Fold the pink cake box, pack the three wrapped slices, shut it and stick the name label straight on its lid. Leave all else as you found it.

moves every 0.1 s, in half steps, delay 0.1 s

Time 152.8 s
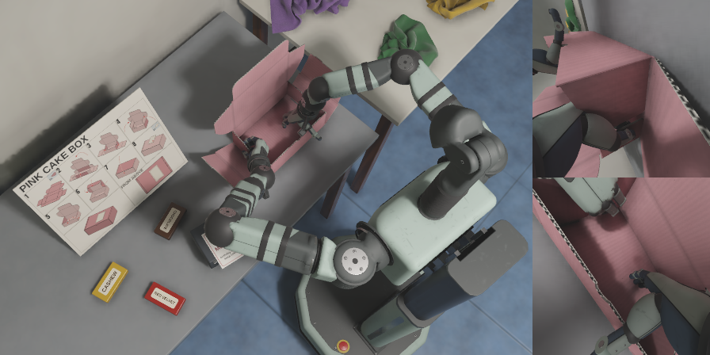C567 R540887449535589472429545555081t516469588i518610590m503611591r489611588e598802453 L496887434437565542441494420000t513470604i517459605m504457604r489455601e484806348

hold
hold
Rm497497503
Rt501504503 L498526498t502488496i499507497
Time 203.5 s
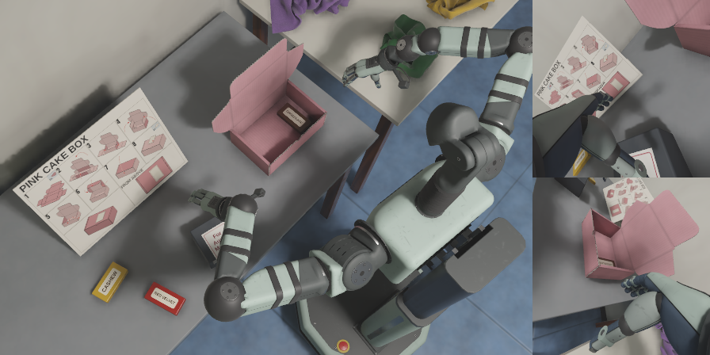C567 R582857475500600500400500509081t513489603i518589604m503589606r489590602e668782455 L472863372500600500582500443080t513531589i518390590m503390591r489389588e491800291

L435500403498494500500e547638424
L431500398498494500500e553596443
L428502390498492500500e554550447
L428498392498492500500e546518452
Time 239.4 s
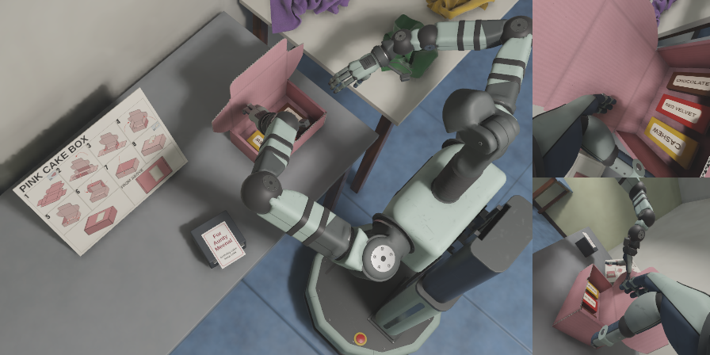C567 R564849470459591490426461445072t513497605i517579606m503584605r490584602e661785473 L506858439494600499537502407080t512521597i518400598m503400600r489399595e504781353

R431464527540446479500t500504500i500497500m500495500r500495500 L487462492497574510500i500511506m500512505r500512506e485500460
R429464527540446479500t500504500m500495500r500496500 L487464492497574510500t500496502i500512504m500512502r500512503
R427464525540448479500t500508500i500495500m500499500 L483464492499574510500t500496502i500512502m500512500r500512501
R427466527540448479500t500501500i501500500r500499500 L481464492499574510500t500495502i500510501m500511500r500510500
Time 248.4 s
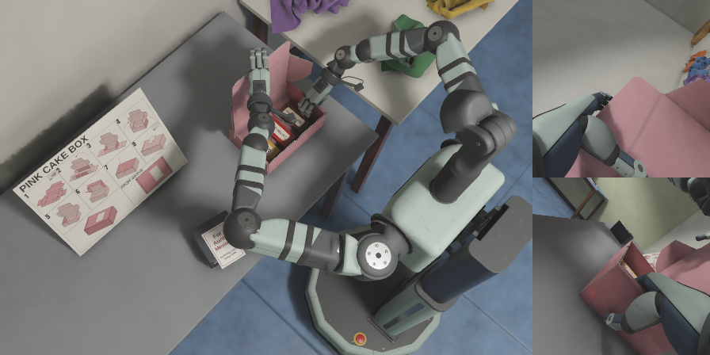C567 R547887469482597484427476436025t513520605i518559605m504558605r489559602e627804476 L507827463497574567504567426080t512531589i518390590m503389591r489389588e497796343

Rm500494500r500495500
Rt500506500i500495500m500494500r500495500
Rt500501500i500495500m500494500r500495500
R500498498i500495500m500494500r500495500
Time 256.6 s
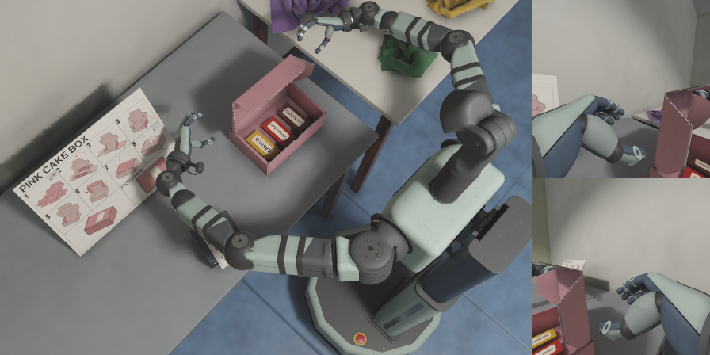C567 R542847505441545433419461545050t512508604i518570605m503571605r490571602e640818478 L467848433569544558543539419059t513497604i517425605m504425605r490424602e496821337

R502494498500502502500
hold
R502500498
hold
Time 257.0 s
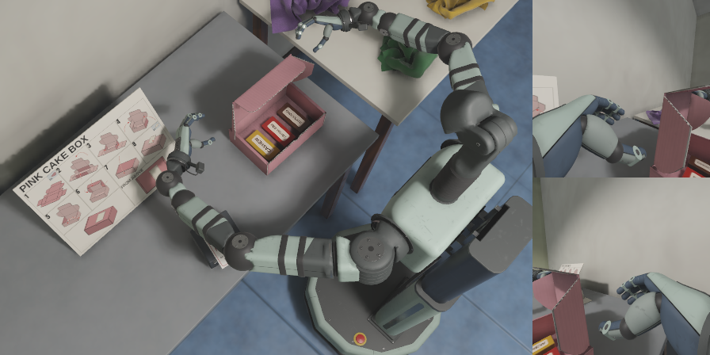C567 R542847505440544433420461545050t512508604i518570605m503571605r490571602e641818478 L468848433569544558543540419059t513497604i517425605m504425605r490424602e496821336

hold
L504498500
hold
hold
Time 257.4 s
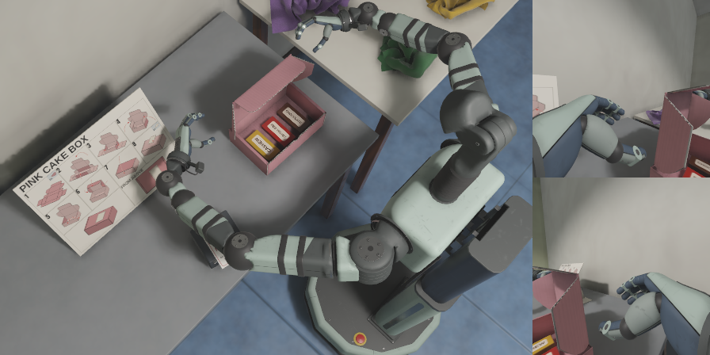C567 R542847505440544433420461545050t512508604i518570605m503571605r490571602e641818478 L468848433569544558543540419059t513497604i517425605m504425605r490424602e496821337

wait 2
Lt500502500i500497500m499499500
Lt500507500i500492500m499494500r500497501
Lt500511500i500488500m500489501r500493501
Lt500512499i500489499m500487500r500489500
hold
Lr500492499
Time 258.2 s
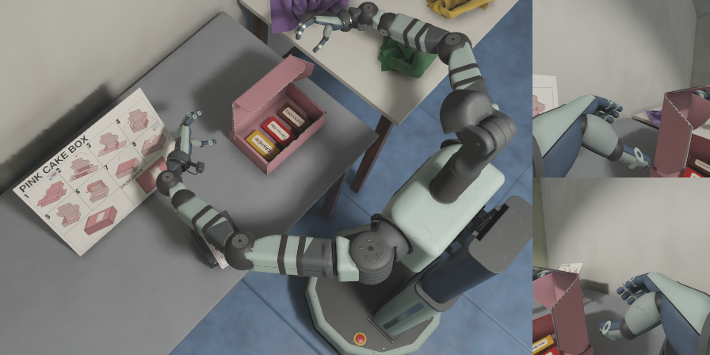C567 R542847505440544433420461545050t512508604i518570605m503571605r490571602e641818478 L468848433569544558543540419080t513508604i518412605m503413606r490416603e496821337

hold
Lm500499500
R496500486 L512500502t500498501i500502501m500502500r500503500
R478508456502500504500 L542500517504500503500t500495501i500506501m500506500r500508500
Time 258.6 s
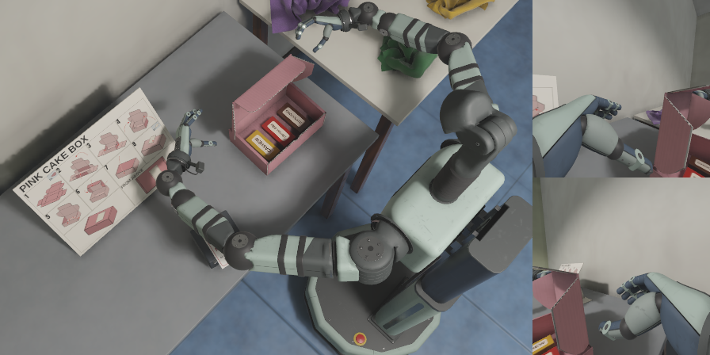C567 R542847505440544433420461545050t512508604i518570605m503571605r490571602e641818478 L468848433569544558543540419080t513510603i518411604m503411605r490410602e496821336

R465512430505500505500e506506499 L568500528507502505500t500491501i500509501m500509500r500510500
R466510426 L572498527t500489501i500510500m500511500r500511500
R476504437 L565498520t500490501i500510500m500511500r500511500
R481500448 L554500513i500504500m500510500r500505500
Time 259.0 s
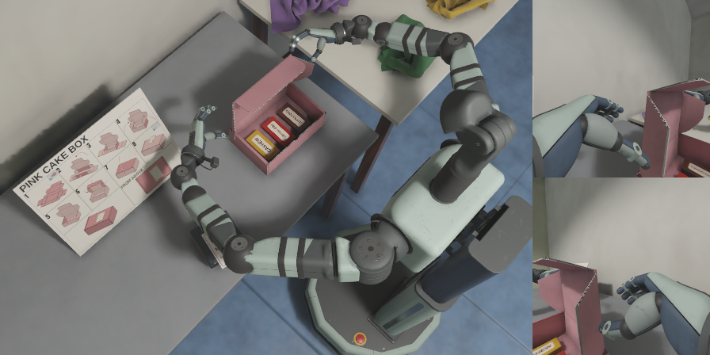C567 R536849492439544434421458545049t512508604i518570605m503571605r490571602e643818478 L480848439568544558541543420066t512500606i517422605m503421605r490422602e496820333

R485498458 L544502511t500495499i500505500m500505500r500505500
R483498462 L538500513t500503500i500502500m500501500
R480500466 L534498518t501492500i500508500m500503500e501504510
R478500472t502500500 L531498520t502479499i500514499m500507499e502506516
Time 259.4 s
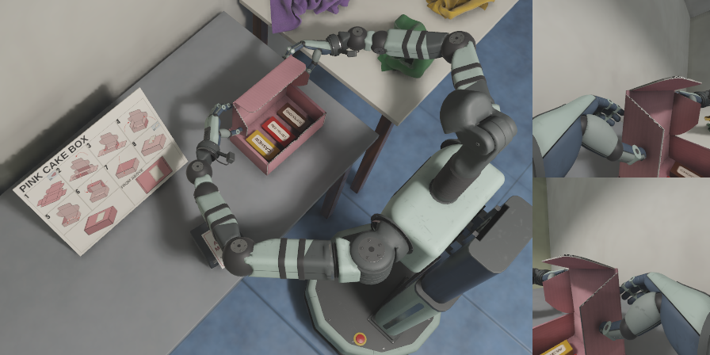C567 R532849483439544434421458545050t511508604i518570605m503571605r490571602e642817478 L489849442568544558541543420058t511498605i517427605m503428605r490428602e495819333

R483500474504500503500 L528500517504500503500t503465494i500520497m500511498e503510510
R502502468518502516500 L532502496518500516500r500506500
R522508463525502525500t502501501 L535508475525500523500t502480494i500517497m500512498r500507500
R528516466521500520500t502501501 L534518467521500520500t500498499i500511499m500509500r500510500
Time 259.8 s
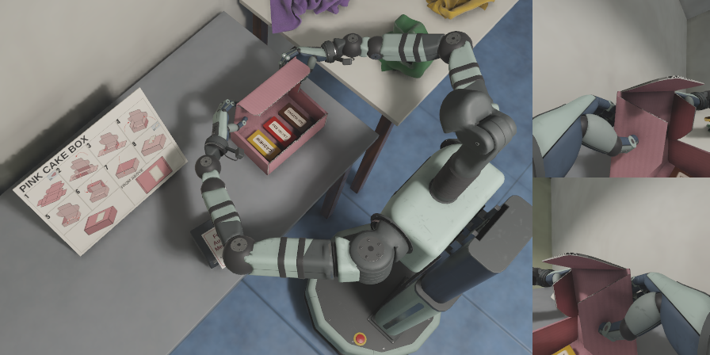C567 R530850478436545438424449541051t512507604i518570605m503571605r490571602e643819478 L494849444565544562538551423021t513472603i517440604m503438604r490431602e496821331

R523526473511500511500 L529528472511500511500t499507501i500507500m500506501r500510500
R518534480t502502500 L522538479t498509502i500504500m500501502r500511500
R514538484500500502500 L516546484t498509502i500502500m500498501r500509500
R511536489 L513544488t499506501
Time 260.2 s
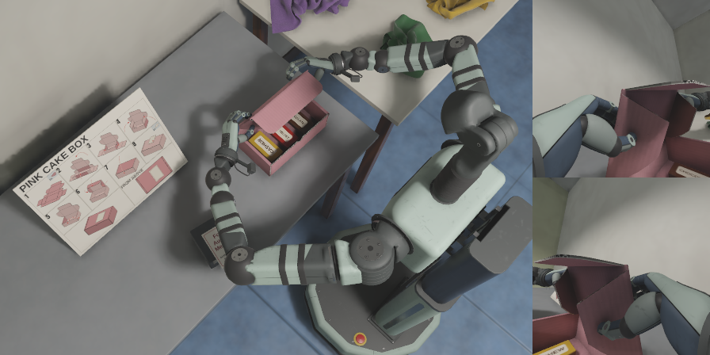C567 R535856473433545441428441537051t514507605i518570605m503571605r490571602e646822477 L499854439562544565534560427023t513479603i518442605m503444605r490444602e496825328

R507538489t500502500 L513544488i500502500
R503534494 L509540493t500502500r499500500
R501526496 L505534495500500500500i500501500
R502514498t499502500 L502524498t501501500r500502499
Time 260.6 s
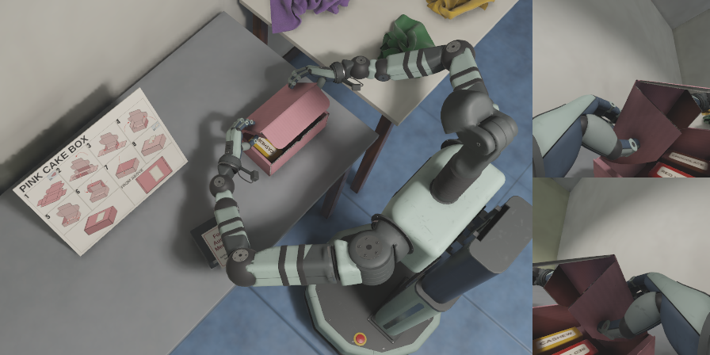C567 R536864471433544441429441537050t514507605i518570605m503571605r490571602e644826476 L500862438562544565534560428030t512485604i518442605m503442605r489444603e497828329

R500504498 Lm500500501r500502499
Rt498503500
Li500499500r500502499
R500498500 L504506498m500501499r500501500
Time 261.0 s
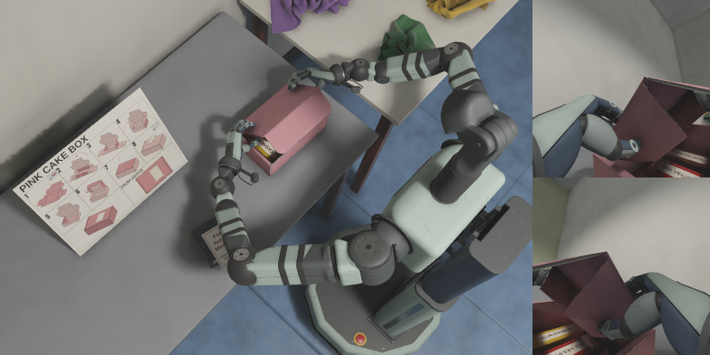C567 R536865471433544441429441537050t513508605i518570605m503571605r490571602e644827476 L500863438561544566534560428031t513486604i518442606m503441606r489442603e498829329

R506498499 L505506495
R514498498 L509506495i500501500
R520498499 L515504492
R521498503 L517504492m500502500
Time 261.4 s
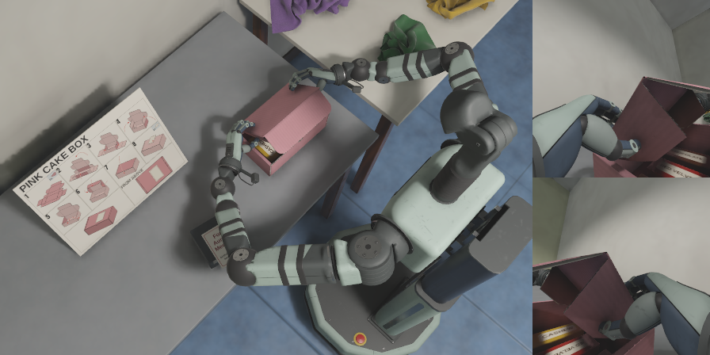C567 R538865471433545441429441537050t511508605i518570605m503571605r490571602e646826476 L501863437561544566534560428033t512486604i518441606m503440605r489441603e497829328

R519500508 L511504493
R517504510
R513506510t502501499 L504506498
R511508509
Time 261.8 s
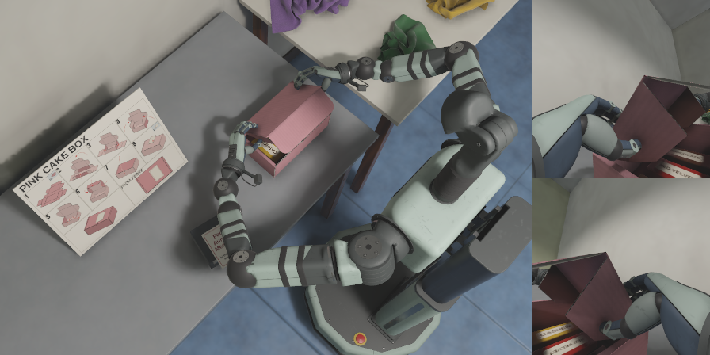C567 R542866473432544441429440537049t512509605i518570605m503571605r490571602e648826476 L503863437561544566534560428033t513486604i518440606m503440606r489441603e497829328

R509508505
R509510505
hold
Rt501500501i499499501m500498500
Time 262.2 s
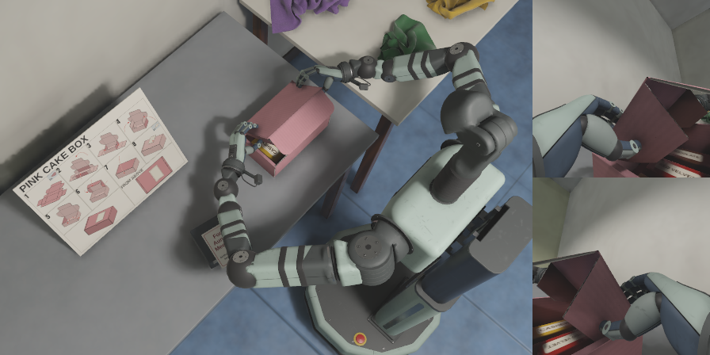C567 R543867475432544441429440537050t513509604i518571605m503572605r490572602e648827476 L503864437561544566534560428033t512487604i518441606m503441606r489441603e497829328

hold
R502502498m500497500r500498500
hold
R502506498t500499500
R502510498m500497499r500498500
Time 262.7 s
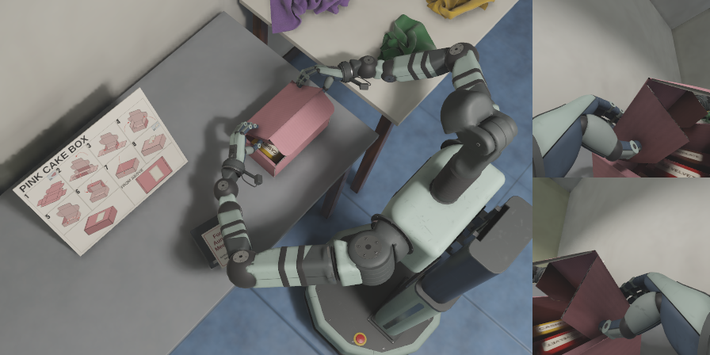C567 R543867475432544441429440537050t513509605i517571606m504572606r490572602e648827476 L503864437562544565534560428033t512487604i518441606m503441606r489441603e497829328

R502512498
R502512498m499496499 L502500500
R501512496t499499500i500498499r500497500 Lt501498500
R501512496
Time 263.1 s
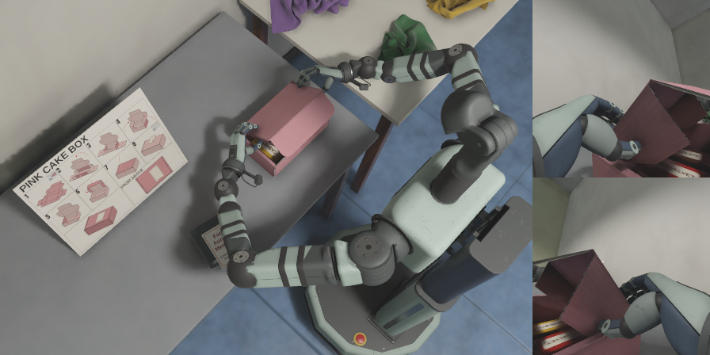C567 R543868475432544441429440537050t515509605i517571605m503572605r490572602e648828476 L503864436562544565534560428033t512487604i518442606m503441606r489442603e497829328

R501512496t497498500
R501512496i501498500m500495500 Lr500502499
Rt496498500r499497499
hold
Rt495497500 Lt501498500r500501500
R501514494t494497500m499494500r500498500 L488494485t500499500
Ri499498500 L468488468t500501500m500499500r500499500
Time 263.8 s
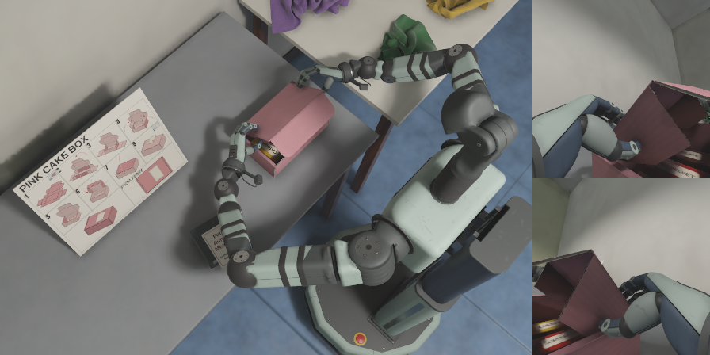C567 R543868476432544441429440537049t515510605i518571605m504572605r489570601e648828476 L503864436562544565534560427033t511488604i518442606m503441606r489442602e497828327

R501514494t493496499r500498501 L458482455496498502500i500499500
Rm499494499 L462478452493496507500i500498500m500498500r500498500
R501516494t492495499 L482464456482490516500t501504500i500492500m500493500r500492500e496446436
Rt491494500i500499500 L505450459467484528500t501507500i500489500m500490500r500489500
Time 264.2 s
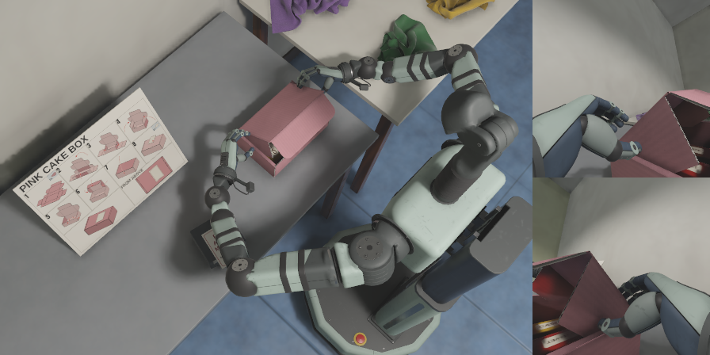C567 R543868475432544441429440537048t515510604i518570605m503571606r489570602e648829476 L495860427558549565534558426035t511488604i518441606m503440606r489441602e497821317

R501516496t491494500r501499500 L525438459456478538500t501509500i500487500m500488500r500489500
Rt490494499 L533438460449476543500t501511500i500488500m500488500r500488500
Rt490493499r501500500 L540440463447476545500t500511500i500489500m500488500r500488500
Rt489492499i500500501 L543442470447478545500t500511500i500489500m500488500r500487500
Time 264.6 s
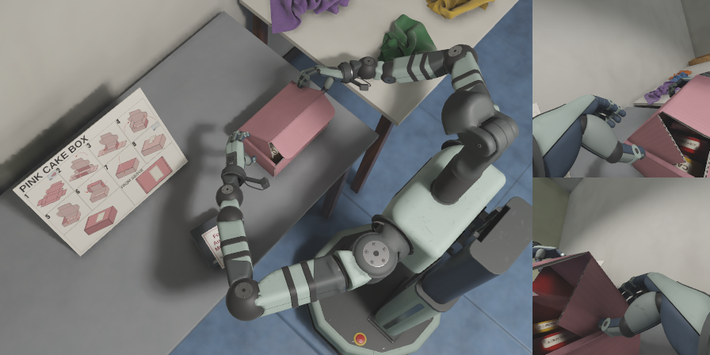C567 R543868475432544441429440537047t515510605i518570605m503571605r489570602e647829476 L500849419532580551534541415060t513499605i518426606m503426606r489427603e499804304

L547452488455482540500t500510498i500489499m500488499r500488499
Rt488492499 L552464510466486533500t500506499m500490500
Ri500500499r501500501 L561478535475490525500i500494498r500493500e498426611
Rt487491498m500495499 L569488554482496518500t500501500
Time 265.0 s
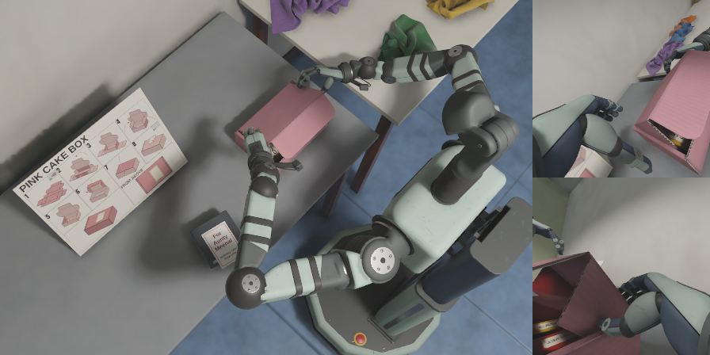C567 R543868475432544441429440537048t515510605i518570606m503571605r489570602e647829476 L509840417504596528537524410080t512510603i518414605m503412605r489413602e498788319

L577496565486500516500
Rt486490498 L579496569488500514500i500499500
Rt485490498m500495499 L581496568488500514500
L579496569488500514500e571456632
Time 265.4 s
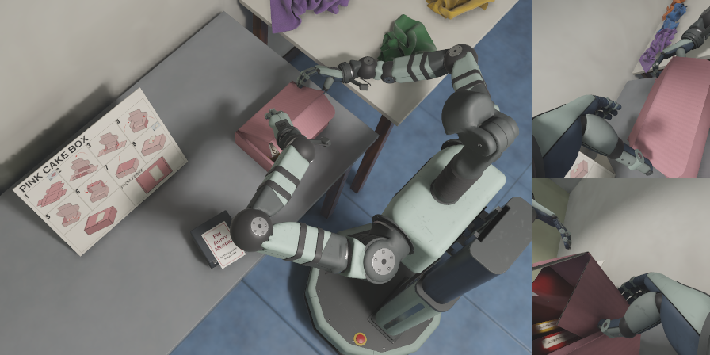C567 R543868475432544441429440537048t515510605i518570605m503571605r490571603e647829476 L525839430493598517535519408080t512511603i518410604m503411606r489410603e506774348

Rt484489498 L556498547491500511500e554478590
Rt484489497r500500499 L527500519e525494539
hold
Rt483488497r499500499
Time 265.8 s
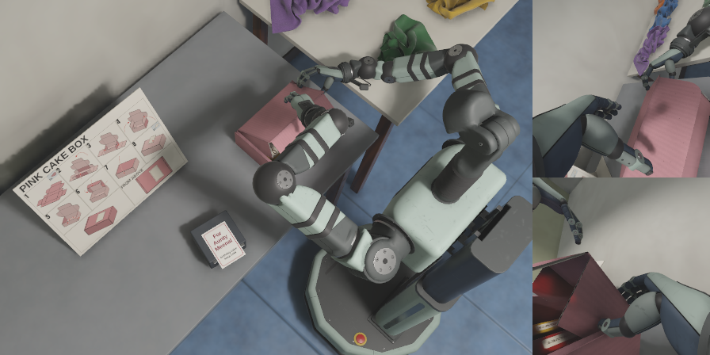C567 R543868476432543441429440537048t515510605i518570605m503570605r490571602e647829476 L534839439487598512535516407080t512511603i518411604m503411606r489410603e513771360

Rt485487497
R501516496t495498500i500497500m500498500r500499500
Rt498503500i500495500
L498500500
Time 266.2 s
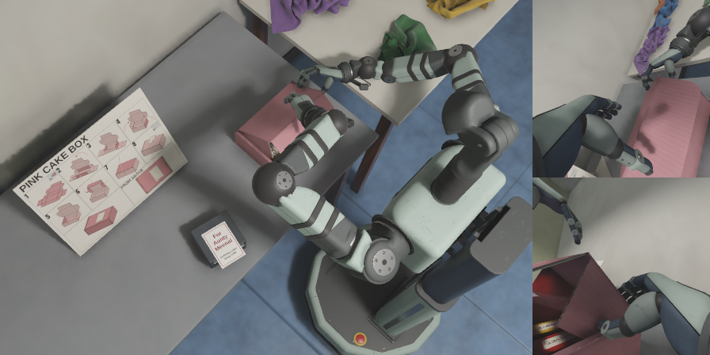C567 R543868475432544441429440537047t515510604i518569605m503571605r489571602e648828476 L534839439487598512534516407080t512511603i518411604m503411606r489410603e513771360

Rt497502500 L498500500
R499512494t497501500
hold
R499514494t497498500i500498500m500497500
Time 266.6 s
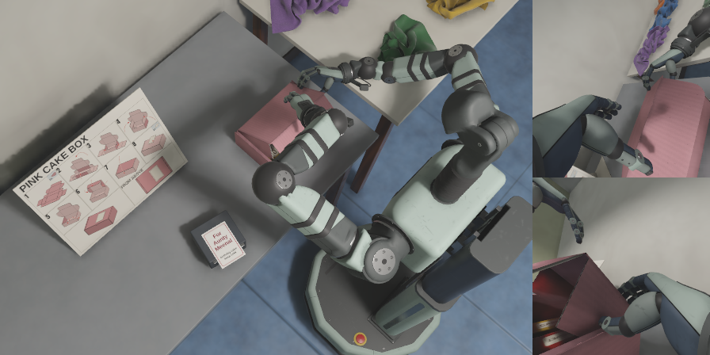C567 R544869475432544441429440537044t516513604i518568605m504571605r490571602e648829476 L534839439487598512534516407080t512511603i518411604m503411606r489410603e513771360

Rt497496500m500498500 L500502498
R497514494t496495500i499499500 L500520498
R497514494t496494500 L500538498
Rt496493500i499500500 L500548498
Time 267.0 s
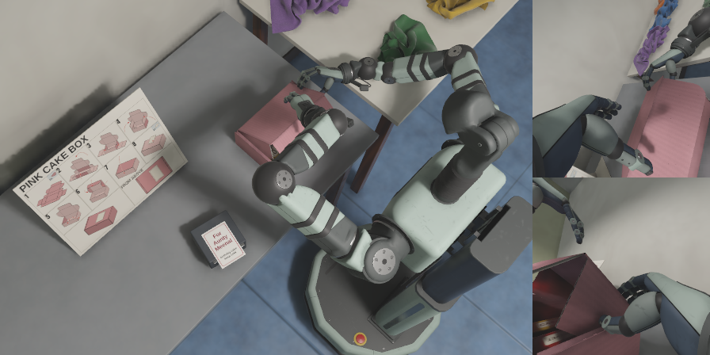C567 R544869476432544441429440537044t517514604i518569605m504572605r490571602e647829476 L534842439487598512534516407080t512511603i518411604m503411606r489410603e512773361

R497516494 L500550498
Rm499498500 L500550498
L500546498
R499514492t494492500 L494540503
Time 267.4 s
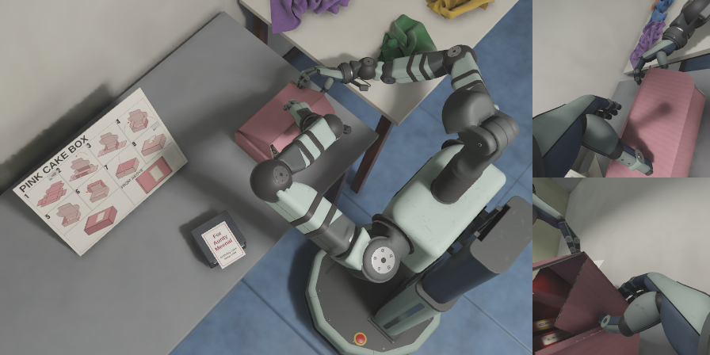C567 R543869476432544441429440537044t519514604i518570605m504572605r490571602e647829475 L534852439487598512534516407080t512511603i518411604m503411606r489410603e511778365

L491532507
Rm500498500 L487528510
R499516492 L483526512
L482526514e488530501
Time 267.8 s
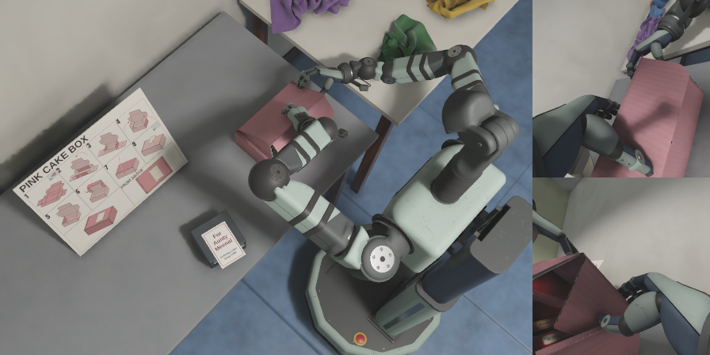C567 R544870476432544441429440537044t519514604i517569605m504572605r490571602e647829475 L532859441487598512534516407080t513512603i518410604m503411606r489410603e510783366

L480524519t500498501
L476520521t499497501i500502501
L478518519t499496501i500503501
L489516507t499494502
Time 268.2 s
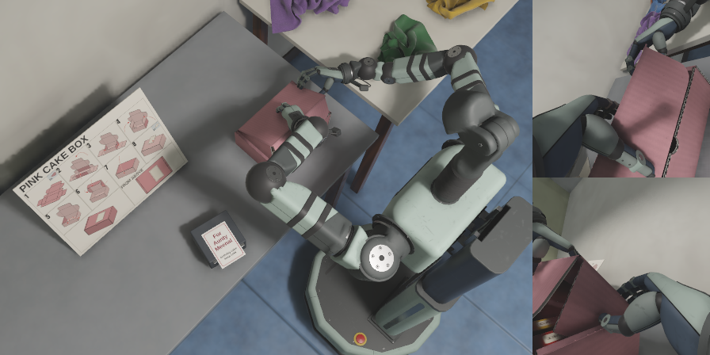C567 R544870476432544441429440537042t519515604i517569605m504572605r490571602e647829475 L528863445487598512535516408080t514514602i518409604m503411606r489410603e508788367

R497516492 L501516496i500503501
L505520491t498494502
R497514492 L503522492t498494502i500504502
R497514492t493493501i500501500r500501500 L503522494i501506502m500501500
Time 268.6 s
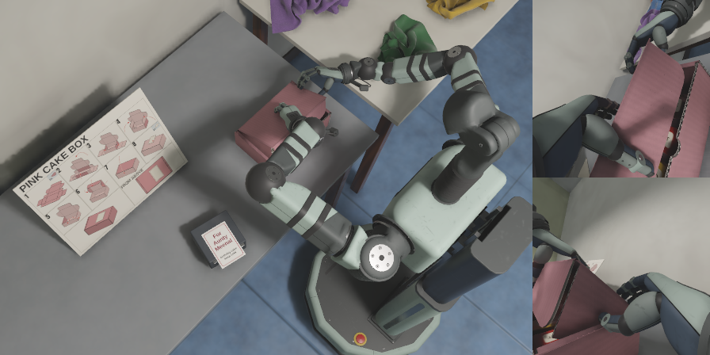C567 R544870476432544441429440537041t520516604i517569605m504571605r490570602e647830475 L528866445486598513535517408080t513512603i517407603m503409605r489410603e508789367

Rt492493501i501500500m500499500r500499500 L501522494496502497500t499494502i501508503m501502500
R497516492t491489501i500502500m500501500r500501500 L500524496489502489500m501503500
Rt489487500i500501500 L498522498484502486500i502509504m502504501
Rt488485500m500501500 Li503511504
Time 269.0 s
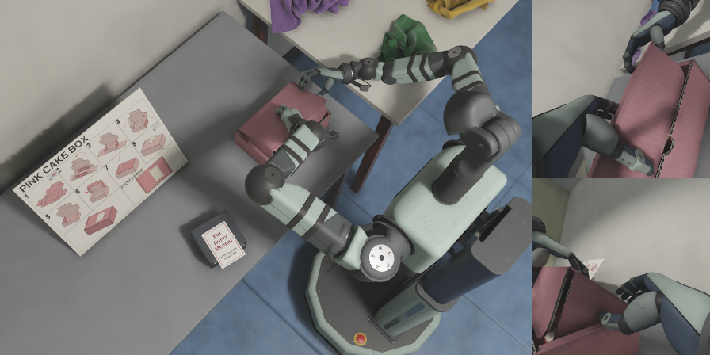C567 R544870476432544441429440537040t520518604i518570605m504570605r490570602e647830475 L529867445489598513535516408080t514511603i516406602m502406604r489410603e507790367

R493516495t487483500 Lt497494502i503512505m503507502
R498518496t485481499 Li503512504m502507502
Rt483480498 Lt497493502i503513504m502508502
R499518494t482479498 L498500500500500500500
